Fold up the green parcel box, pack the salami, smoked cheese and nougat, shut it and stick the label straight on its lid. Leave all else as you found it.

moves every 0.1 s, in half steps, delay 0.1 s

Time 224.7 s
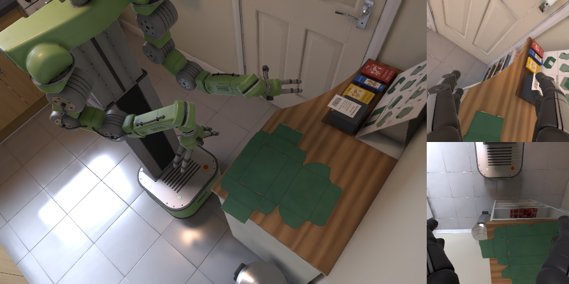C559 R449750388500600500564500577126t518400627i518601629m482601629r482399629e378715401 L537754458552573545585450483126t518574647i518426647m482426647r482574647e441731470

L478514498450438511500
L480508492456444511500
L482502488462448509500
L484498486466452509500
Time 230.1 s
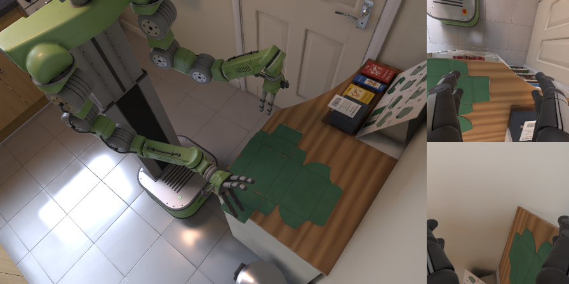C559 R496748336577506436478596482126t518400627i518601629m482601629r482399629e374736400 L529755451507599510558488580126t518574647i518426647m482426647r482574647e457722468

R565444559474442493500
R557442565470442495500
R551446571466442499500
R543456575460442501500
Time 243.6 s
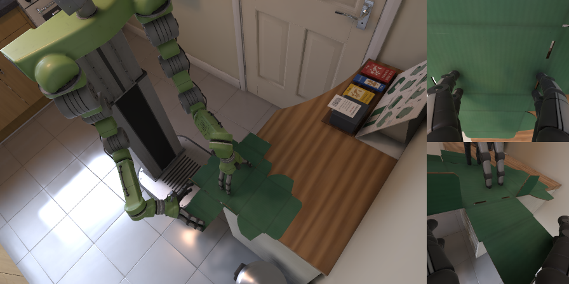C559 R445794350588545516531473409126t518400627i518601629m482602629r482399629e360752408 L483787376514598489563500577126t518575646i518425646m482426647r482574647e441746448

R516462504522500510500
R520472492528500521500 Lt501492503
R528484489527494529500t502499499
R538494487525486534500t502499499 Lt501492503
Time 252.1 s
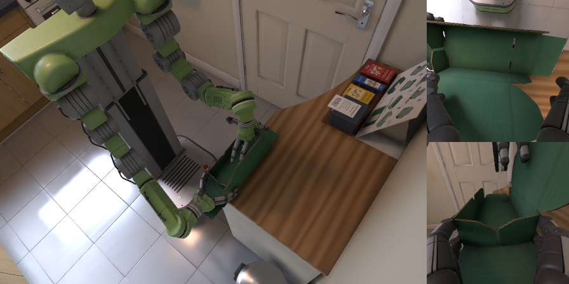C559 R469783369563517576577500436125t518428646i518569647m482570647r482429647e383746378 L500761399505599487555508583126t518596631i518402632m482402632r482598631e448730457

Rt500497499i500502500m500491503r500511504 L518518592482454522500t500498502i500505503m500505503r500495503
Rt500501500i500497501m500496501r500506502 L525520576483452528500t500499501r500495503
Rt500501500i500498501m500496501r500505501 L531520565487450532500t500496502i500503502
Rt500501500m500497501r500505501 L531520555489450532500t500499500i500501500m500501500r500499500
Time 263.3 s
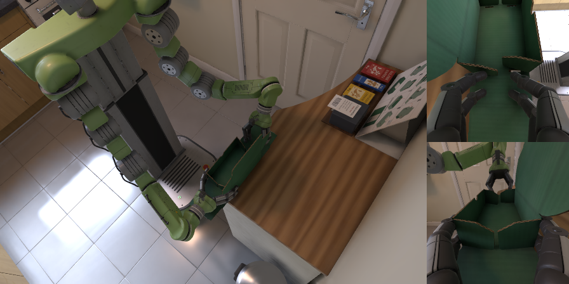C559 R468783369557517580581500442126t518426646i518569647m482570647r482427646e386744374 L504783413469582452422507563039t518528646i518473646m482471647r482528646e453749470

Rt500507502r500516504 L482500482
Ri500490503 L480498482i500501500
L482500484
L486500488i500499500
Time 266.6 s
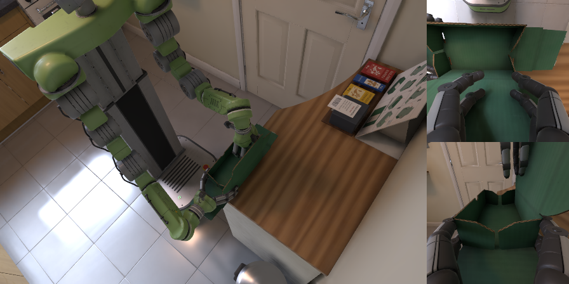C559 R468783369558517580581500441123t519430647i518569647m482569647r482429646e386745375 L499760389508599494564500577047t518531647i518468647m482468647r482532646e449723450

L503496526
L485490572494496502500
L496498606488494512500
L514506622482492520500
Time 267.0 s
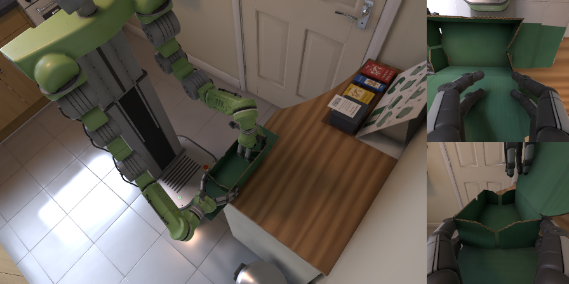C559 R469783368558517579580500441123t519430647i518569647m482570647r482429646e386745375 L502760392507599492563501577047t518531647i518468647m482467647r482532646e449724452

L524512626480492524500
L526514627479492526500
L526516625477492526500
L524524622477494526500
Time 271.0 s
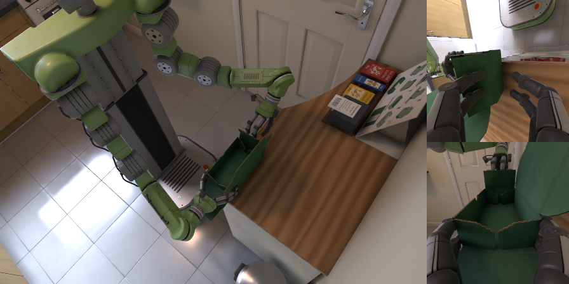C559 R468783369558517580581500441123t518429646i518568647m482569647r482429646e386744374 L507771417457578454557563553046t518531647i518469647m482468647r482531646e461726469

L474508485494482498500
L474510485
Re502502498 L474510477498498500500e486530498
Re502500500 L475508471498500502500e492544494
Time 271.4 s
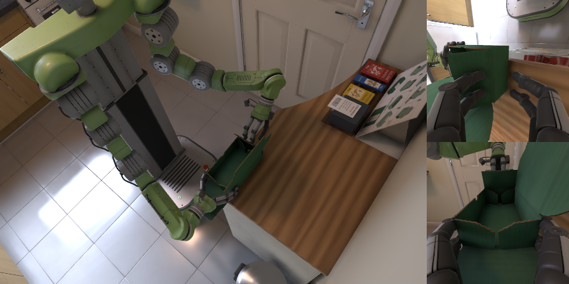C559 R468783369558517580581500441123t518430646i518568647m482569647r482429646e386744374 L503772413463577447551564557046t518531647i518470646m482469647r482531646e454734471

L473508469
L473508469498500500500i500495501
L478506480i500493502
Li500494502
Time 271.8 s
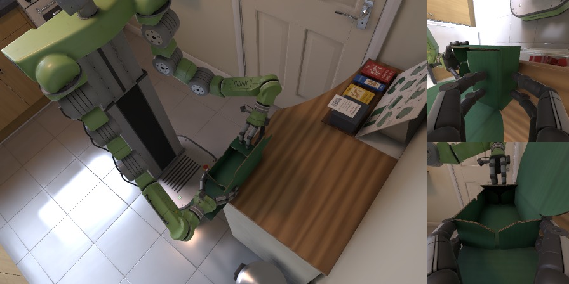C559 R468783369558517580581500441123t518429646i518568647m482569647r482429646e386745374 L498773407462575446551565556044t518531647i518471646m482469647r482531646e452741469

L498502500500500500500
Li500497501
Li500498501
Rt500515504i500469505m500467505r500539505 Li500499500
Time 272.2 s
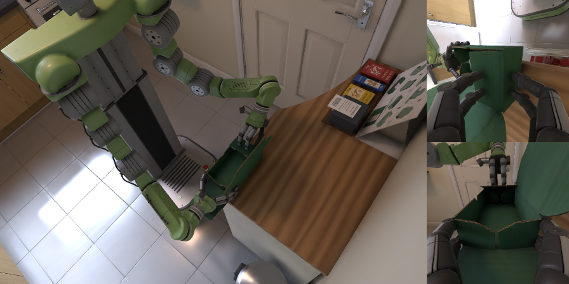C559 R468783369558517580581500441123t518429646i518568647m482569647r482429646e386745374 L498774406462575446551566556049t518531647i518466647m482469647r482531646e452742469

Rt500505502i500490503m500489503r500513504 Li500501500
Rt500499500i500501500m500501500r500500501
Rt500499500m500501500r500499500 Li500502500
Rt500499501i500501501m500501501r500499501 L498500502
Rt500499501i500501501m500501501r500499501 Li500503500
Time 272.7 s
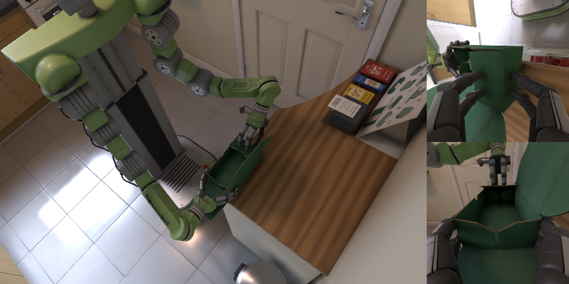C559 R468783369558517580581500441126t518427646i518571646m482572646r482426646e386745374 L498774406462575446551566556049t518531647i518466647m482469647r482531646e452742469

Rt500499500i500501501m500502500r500499501
Li500503500
L498500500502500498500i500504500
Ri500496502 L494504498510498488500
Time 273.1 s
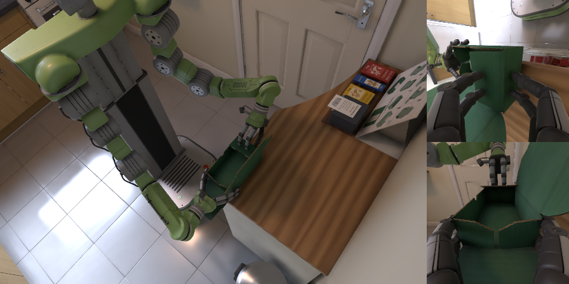C559 R468783369558517580581500441126t518423645i518576646m482575646r482423646e386745374 L498774406462575446551566556048t518531647i518467647m482469647r482531646e452742469

Rt500502501r500502500 L492506494520498478500
Ri500495502r500503500e502498498 L490506492527498473500i500504499e478510490
Ri500494502 L490508492527496471500
Rt500503502m500499501 L492510492529496473500i500502500
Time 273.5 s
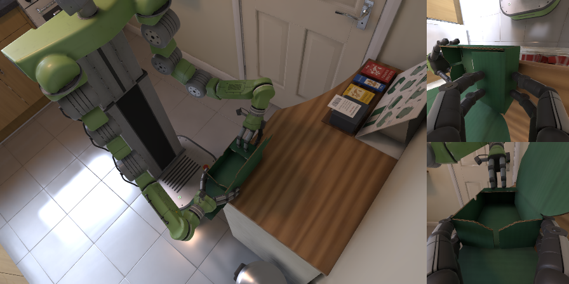C559 R468783369558517580581500441126t518423645i518576646m482575646r482423645e386744374 L497775405473586456558551564046t518531647i518470647m482469647r482531646e448743468

Ri500493503r500502501 L494510494526498477500
Rt500504502m500498501 L494506496516498486500
Li500500501
Ri500493502
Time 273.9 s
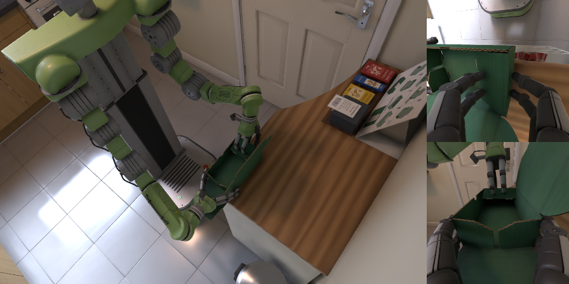C559 R468783369558517580581500441126t518423645i518575646m482575646r482424645e386744374 L496777404489595471563530572044t518531647i518471646m482469647r482531646e445743466

Rt500505501 L500500502500500500500i500499500
Ri500493502m500498500 L500502502502500498500t500496499i500501499m500503500
Rr500503501 L500514502512498490500t500494499m500505500
Rr500503501 L500526502522498482500i500501500
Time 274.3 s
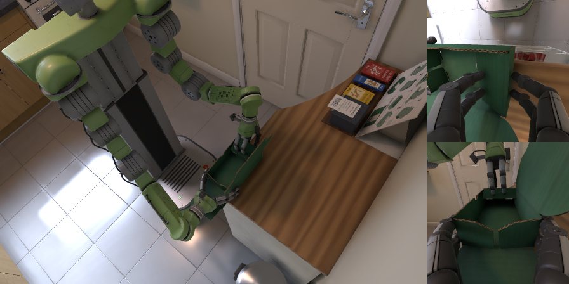C559 R468783369558517580581500441126t518425646i518573647m482574647r482424645e386744374 L496777404489595472563529573045t518531647i518470647m482469647r482531646e445743465

Rr500503502 L500532502526498481500t500501500i500500501m500505500r500501500
Rt500503502 L502532504526498483500m500505500
Rm500500501 L502526504520498488500t500495499i500509498m500509498r500491498
L500514502514498492500t500493499
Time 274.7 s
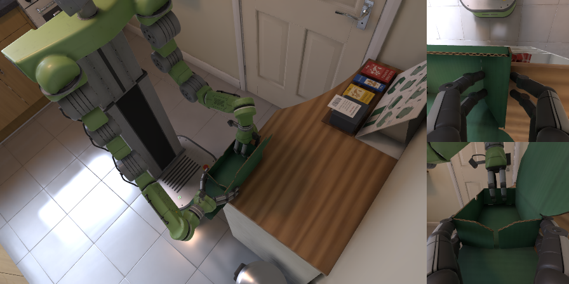C559 R468783369558517580581500441126t518425646i518573647m482573646r482424646e386744374 L497784405501599489564508577043t518528646i518470647m482474647r482531646e443744463

L500506502508498496500
Rm500499500 Lt500495499i500506499m500506499r500494499
Ri500495503 L500500502t500495499i500506499m500507499r500494500
L500500502498500502500t500494499i500507499m500508498r500493499
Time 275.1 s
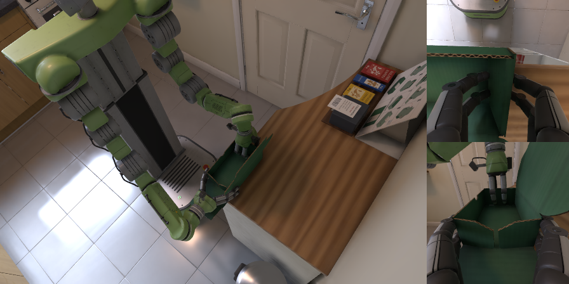C559 R468783369558517580581500441126t518425646i518573647m482574647r482424646e386744374 L497786405505600496563500578028t518522645i518478645m482480645r482523645e443744462

Ri500495503r500504501 L500498504496500504500t500493499i500507499m500509498r500492499
Rt499503501 L502498504496500504500t500492498i500508498m500510497r500491498
Ri500493503 L502498504496500502500t500491497i500509497m500512496r500490497
Ri500492503 L502498504496502502500i500510496m500513495r500490496
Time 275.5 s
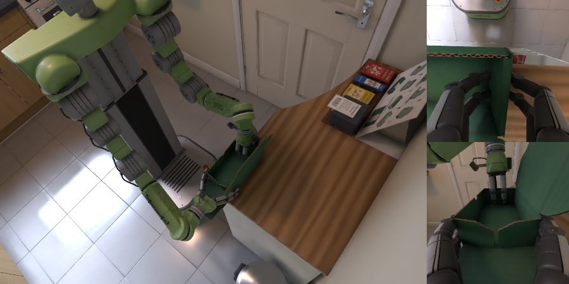C559 R468783369558517580581500441126t518425646i518575647m482574646r482425646e386744374 L498786406503600494563503578022t518519646i518481645m482482645r482519645e443744462

Rm500501500 L502498504496500502500t500491497i500512496m500514495r500489496
Rt500503501i500491503 L502496504496500502500t500491497i500513495m500515494r500488496
L502498506496500504500t500490497i500514495m500517494r500487496
Rm500499500 L502498506496500504500t500490496i500516494m500518493r500487495
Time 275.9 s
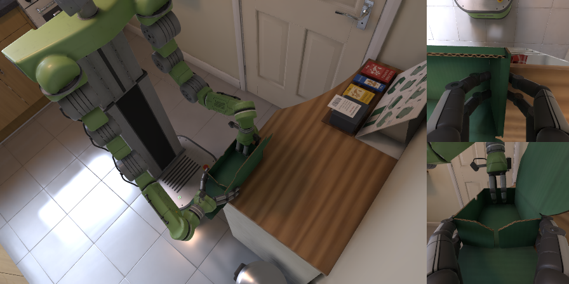C559 R468783369558517580581500441126t517425646i518574647m482575646r482425646e386744374 L498785406501600491563506577020t518518645i518482645m482482645r482518644e443744463

Rt501502500i500492502r500502501 L502498506t500490496i500517493m500520492r500486495
L502498504t500490496i500516493r500486495
Ri500492502 Lt500490496i500515493m500517492r500486494
Li500512495m500515493r500487495
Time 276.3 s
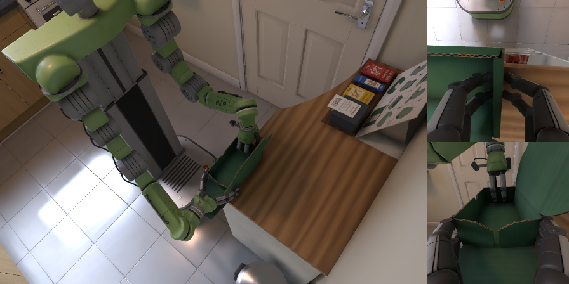C559 R468783369558517580581500441126t518425645i518572647m482574646r482424646e386744374 L499785407500599489563508577009t518514644i518488643m482489644r482513643e444744463

Lt500487496i500513495m500517493r500483493
Lt500486495i500514495m500518492r500482493
Ri500495502 Lt500490497i500511496m500514494r500486495
L498502500504500494500t500497498i500504498m500505497r500496498
Rt500502501i500496502 L498504500508500490500t500501499i500500499m500500499r500501499
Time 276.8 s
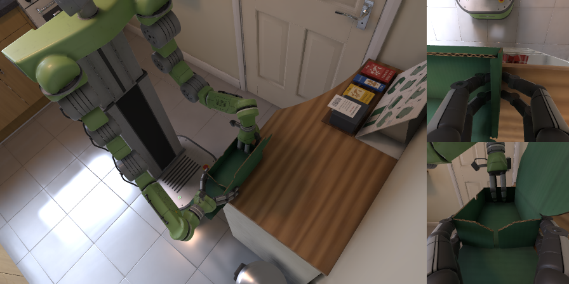C559 R468783369558517580581500441126t518425645i518572647m482574646r482424646e386744374 L499785407500599490563508577004t518511644i518491643m482491644r482511643e444744463

Rt500502502r500504502 L498502502508500492500t500502499i500499499m500499499r500502499
Rt500503502 L498498502506500494500t500502499i500498499m500498499r500502499
Rt500504502i500495503 L498496502t500503500i500498500m500498500r500502500
L498490500502500500500t500507501i500492501m500492501r500507501
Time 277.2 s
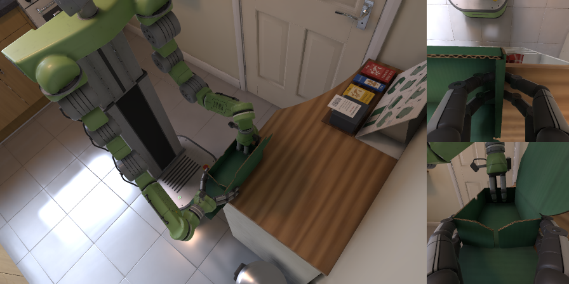C559 R468783369558517580581500441126t518425646i518573647m482574646r482424646e386744374 L499786407506600495564500577009t518514643i518489642m482489643r482514643e443744463

L496472488510498500500t500511502i500486503m500486502r500512502
L496450478516498498500t500511502i500486503m500486503r500512503
L496434482512500498500t500508502i500489503m500489503
Re502498498 L494428490506500500500i500494502r500505502e510444480
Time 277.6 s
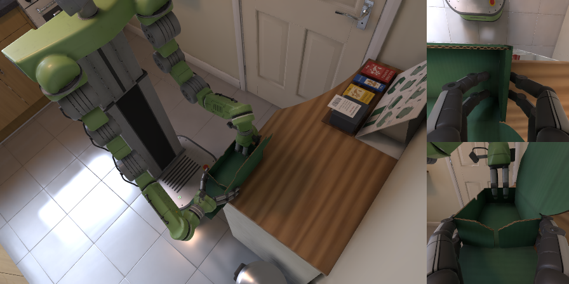C559 R468783369558517580581500441126t518425646i518575647m482574646r482424646e386744374 L498779404506600503563494578033t518525645i518476645m482476645r482525645e445740459

Rt499504501i500492502 L486452488t500502501m500496501e502456486
Rr500503501e504496496 L480480480m500498500e498472490
Ri500492502 L484506484t500501500i500499500
Ri500492503 L492516492i500499500r500501500
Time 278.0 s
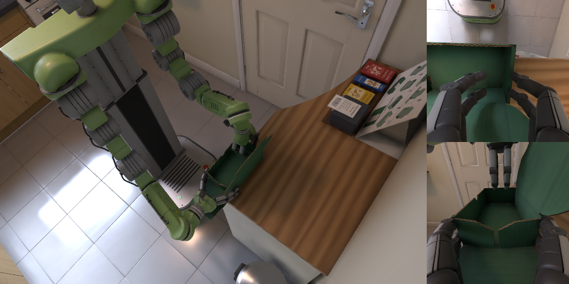C559 R468783369558517580581500441126t518426646i518573647m482574646r482425646e386744374 L496771401506600504563493577040t518528647i518472646m482472647r482528647e445731455

Rt500503502 L498520500
Ri500493503 L498522502
L498524502
L498520502t500500501
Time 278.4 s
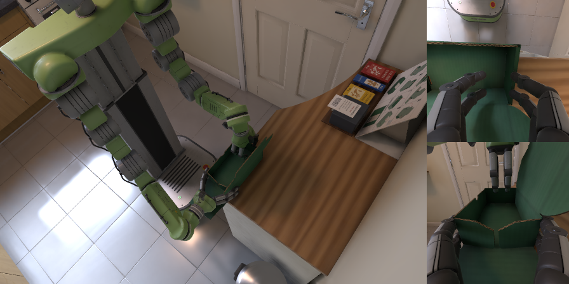C559 R468783369558517580581500441126t518425646i518574647m482574646r482425646e387744374 L495772400508600505562492578042t518529646i518471646m482471647r482530645e445732455

L500504504t500498500i500504499m500504499r500497500
L504490508t500495499i500509498m500509498r500492499
Rt501503501 L514488520t500492498i500513497m500513497r500488498
L521496532t500502501i500497501m500497501r500501501
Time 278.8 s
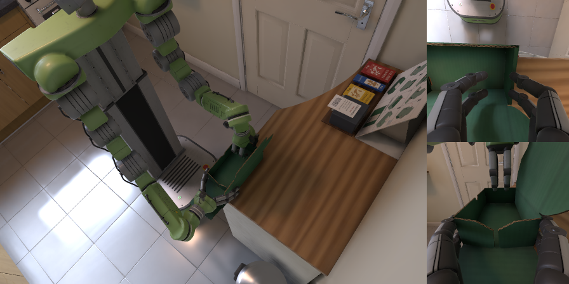C559 R469783368558517580581501441126t518425646i518573647m482574646r482425646e387744374 L497771402506600505563492577030t518525645i518479645m482478645r482524645e445731455

L513530526
Rt500503501 L506566512
Rt500502501 L504576496496500494500i500495501
L504568490494500490500m500498500
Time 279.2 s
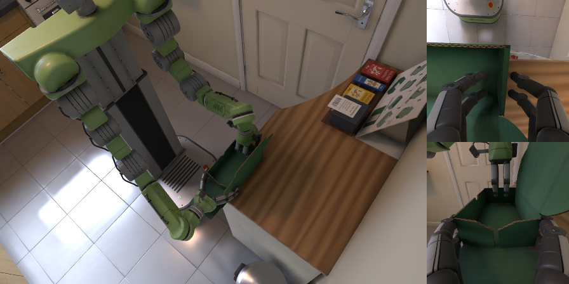C559 R468783369558517580581500441126t518425646i518573647m482574646r482425646e386744374 L499780405506600504563493578040t518529647i518473647m482472647r482528646e445735457

L502546494496500490500
L498524500
Rt499502500 L498516504
Li500497502
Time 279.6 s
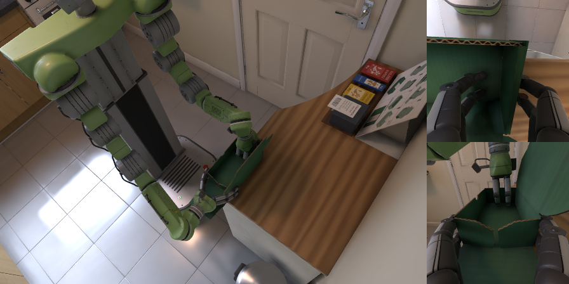C559 R468783369558517580581500441126t518424646i518573647m482574646r482424646e386744374 L499787403511599501562492578039t518529647i518474645m482471647r482528646e443741459

Li500495503
hold
Rt500500499i500496501m500502500r500501500 Li500494503
Ri500498500m500503499 L500514506502500498500i500493504
Rt501500500i500499500 Li500492504
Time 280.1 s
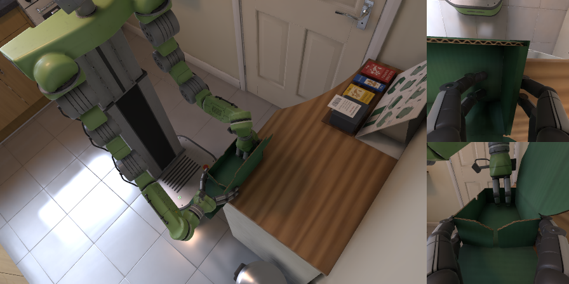C559 R468783369558517580581500441126t518424645i518572647m482575646r482424645e387744374 L499787403510599501562493578039t518529647i518474644m482471646r482528646e444741459

Rt501501501i500500499r500501500
Rt501502502i500501500 Li500491505
Rt501503502i500502499 L500514504
Rt500503501i500503499 Li500490505
Rt500503501 Li500489504
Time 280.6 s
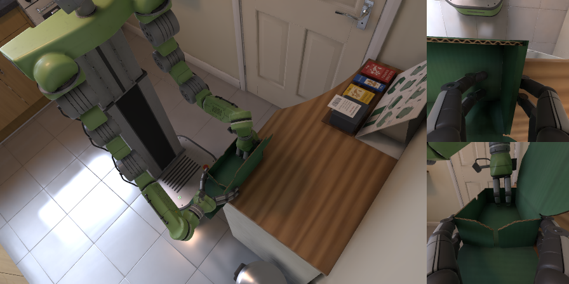C559 R468783369558517580581500441126t519425646i518574646m482577645r482424645e387744374 L500786403510600501563493578039t518529647i518474646m482471646r482528646e444741459

Ri500502500r500499500 Li500488504
Ri500502500 Li500487504
hold
Ri500499500 Li500486504
Li500485504
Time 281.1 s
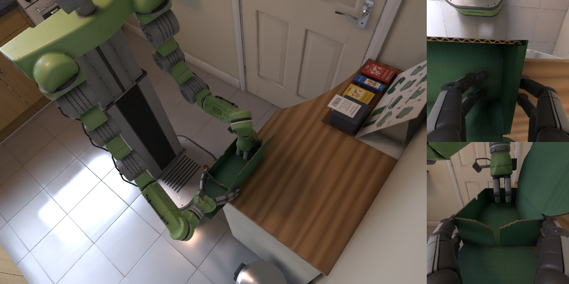C559 R468783369558517580581500441126t519425646i518579645m482577645r482423645e387744374 L500786403510600501563493578039t518529647i518474646m482471646r482528646e444741459

Ri500497501
Ri500497501 Li500484504
Li500484504
Ri500496502 Li500483504
hold
Ri500496502 Li500482504
hold
Ri500495502 Li500481503
R502500502
R504502502i500495502 Li500480503
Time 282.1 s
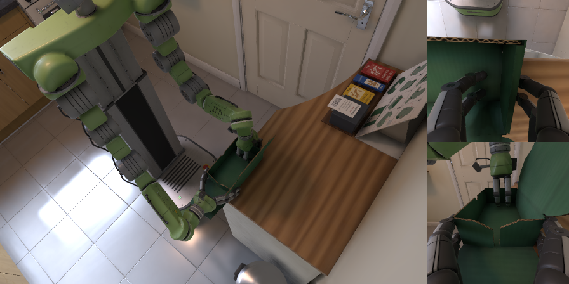C559 R468783369558517580581500441126t519425646i518578644m482577645r482423645e387744374 L500786403509600501563493578040t518529647i518473646m482471646r482528646e444741459

Ri500495502
Li500480503
Li500479503
hold
L496498504502500500500
L492464506506500506500i500478503
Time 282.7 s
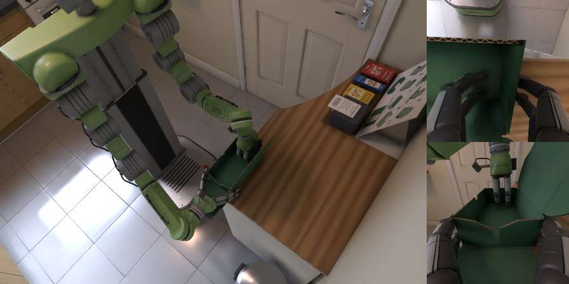C559 R468783369558517580581500441126t519424645i518577645m482577645r482423645e387744374 L500786403510600501563493578041t518529647i518472646m482471646r482528646e444741459

L490432504506500506500
Rt499504502i500496502 L492414500i500507499
L486432494i500516498
L480462482i500517498
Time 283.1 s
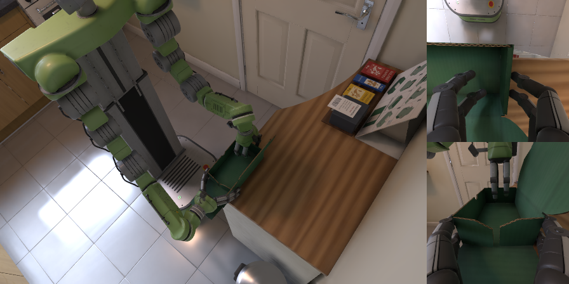C559 R469783369558517580581500441126t519424645i518577645m482577645r482423645e387744374 L499775404506600504563493577060t518529647i518453649m482471646r482528646e445734457

L480492480i500511498
Rt500503501 L490510488
L496518496
Rt500502501 L498520502
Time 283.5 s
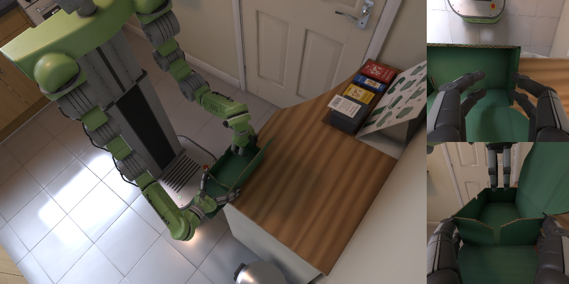C559 R469783369558517580581500441126t518425646i518577645m482577645r482423645e387744374 L495771400506600504563493577043t518529647i518470647m482471646r482528646e445732455

L498522504
hold
R502500500t500502500i500495502 L500512504t499500501
Rt500501500 L500494506
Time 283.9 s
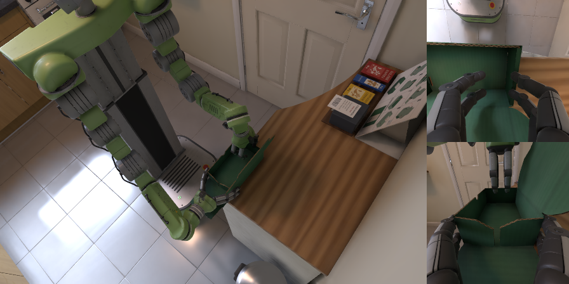C559 R468783369558517580581500441126t518425646i518577645m482577645r482423645e387744374 L495772400507600505563491577043t519529646i518471647m482471646r482528646e445733454

Ri500496502 L508484514
L519486526
L519512530
Ri500498501 L510550518t501500500
